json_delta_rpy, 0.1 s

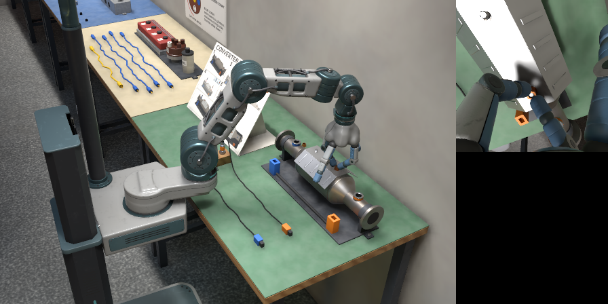R 629 -172 154, 0 0 -100, 39 -92 0, 6, tips 0 -15 156, 112 0 148, 0 10 153, -112 0 148. Base. Camera -210 -1246 1118, 33 75 -57, 92 -40 0

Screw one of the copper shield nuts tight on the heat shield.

{"arm": {"position": {"x": -0.5, "y": 0.0, "z": -0.2}, "rotation": {"roll": -0.1, "pitch": -0.2, "yaw": -1.5}, "index": {"index_x": 1.2, "index_y": 0.0, "index_z": -0.6}, "ring": {"ring_x": -1.0, "ring_y": 0.0, "ring_z": -0.5}}}
